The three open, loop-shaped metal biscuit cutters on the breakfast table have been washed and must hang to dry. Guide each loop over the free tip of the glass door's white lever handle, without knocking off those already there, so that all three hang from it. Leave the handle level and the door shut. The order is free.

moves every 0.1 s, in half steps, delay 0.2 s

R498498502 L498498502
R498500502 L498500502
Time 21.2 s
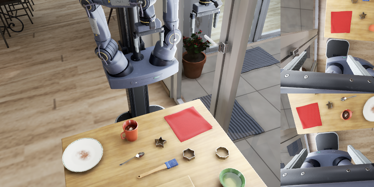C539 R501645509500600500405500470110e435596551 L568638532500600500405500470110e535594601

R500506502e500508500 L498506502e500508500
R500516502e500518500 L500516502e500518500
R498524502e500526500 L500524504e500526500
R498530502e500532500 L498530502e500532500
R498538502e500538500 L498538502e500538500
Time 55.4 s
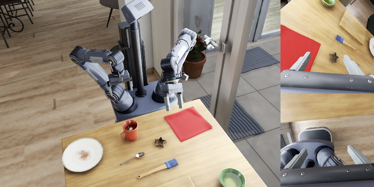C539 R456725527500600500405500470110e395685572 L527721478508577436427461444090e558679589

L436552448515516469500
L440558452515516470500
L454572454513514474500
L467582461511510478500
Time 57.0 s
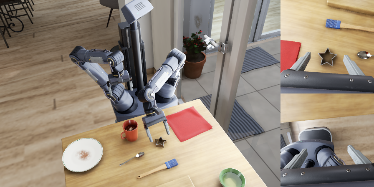C539 R456725527500600500405500470110e395685572 L507749459525582449410500457090e537690553

L500498502
hold
L500502498
L502512494
L506524488
L508532486
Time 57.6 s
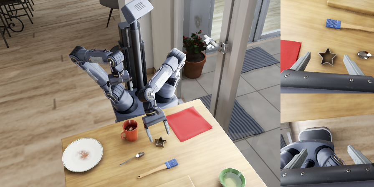C539 R456725527500600500405500470110e395685572 L507749459525582449410500457090e537690553

L510532486500500500488
L508526488
L506516492
hold
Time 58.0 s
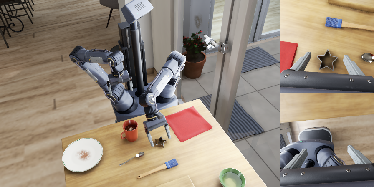C539 R456725527500600500405500470110e395685572 L509755456525582449410500457090e537692550

hold
L500498502
L500500502500500500478
hold
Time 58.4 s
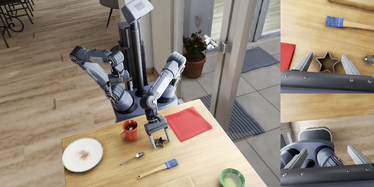C539 R456725527500600500405500470110e395685572 L509757454525582449410500457078e537693549

L500498502
hold
hold
L500498502498500500494
hold
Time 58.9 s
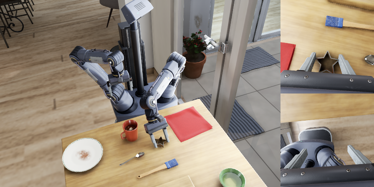C539 R456725527500600500405500470110e395685572 L509757454525582449410500457061e537693549

hold
hold
L504482506500500502500
L508462514502498506500
L517438533502492514500
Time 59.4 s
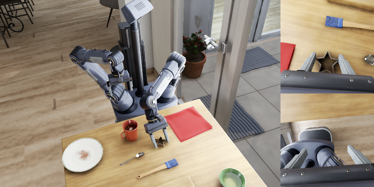C539 R456725527500600500405500470110e395685572 L509757454525582448410500457061e537693549

L528426553501484522500
L538424571501480528500
L541434579501478532500
L543442584501478532500
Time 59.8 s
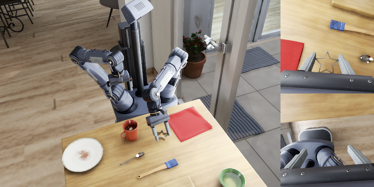C539 R456725527500600500405500470110e395685572 L512746460520584450413492452061e542688556

L545444586499476532500
L545448588499476532500
L545450588497474532500
L547452588495474530500
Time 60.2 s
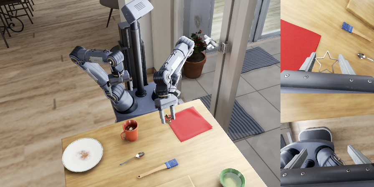C539 R456725527500600500405500470110e395685572 L521734477509587452425474439061e553681574

L549450592493474528500
L551450594491472526500
L549452590491472526500
L549450588489470524500
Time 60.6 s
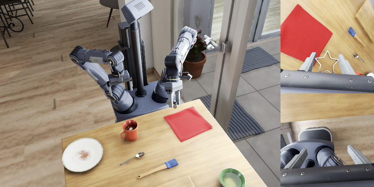C539 R456725527500600500405500470110e395685572 L530724495499586449445457429061e560678597

L547452584487468520500
L545452580487466518500
L543456576487466516500
L538458569488464512500
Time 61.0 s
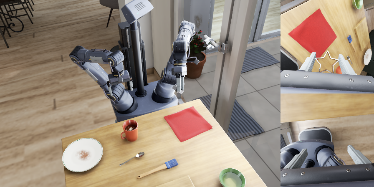C539 R456725527500600500405500470110e395685572 L540714512496581441469443424061e561681622

L534460569488464508500
L532462569490462506500
L530464569494462506500
L528466573494462506500
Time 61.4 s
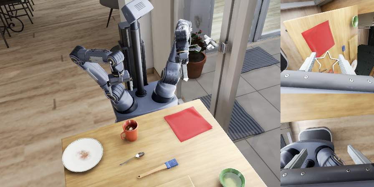C539 R456725527500600500405500470110e395685572 L548705528505575434494434425061e558686639

L525470577496460504500
L525472585496460502500
L523472589494460502500
L521474597490462504500
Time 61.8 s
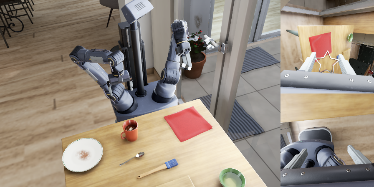C539 R456725527500600500405500470110e395685572 L554699542520572434517431430061e553691650

L520476605488462506500
L520478609486464506500e456552559
L522480609482466505500e458560557
L522480607478468505500e458566557
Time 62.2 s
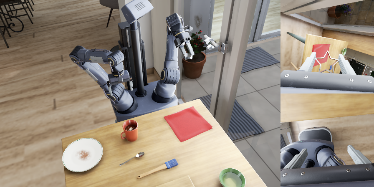C539 R456725527500600500405500470110e395685572 L558693562536569437536427442061e543699662

L522484603474470507500e458568551
L525484599472472507500e462568545
L529488591472474505500e467566537
L531490587472474505500e469564533
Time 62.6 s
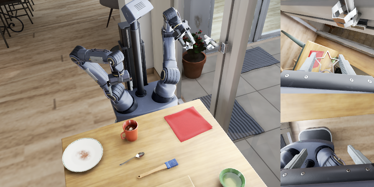C539 R456725527500600500405500470110e395685572 L563689584548560436551422464061e535712673

L535494581470476507500
L543496580470478507500
L553498574470478507500
L566504562472480505500e500546514
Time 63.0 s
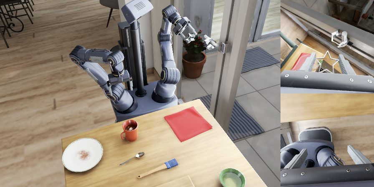C539 R456725527500600500405500470110e395685572 L569687603557549434559419491061e528726680

L574508547478484505500e512540512
L567512524486490504500e518526509
L552510510e516514505
L528506501e510506502
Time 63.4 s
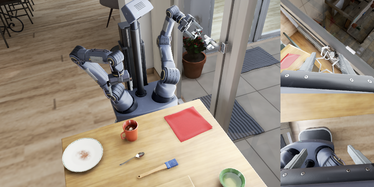C539 R456725527500600500405500470110e395685572 L582688616564539434562423515061e528736684

Le504500500
hold
L498500498
hold
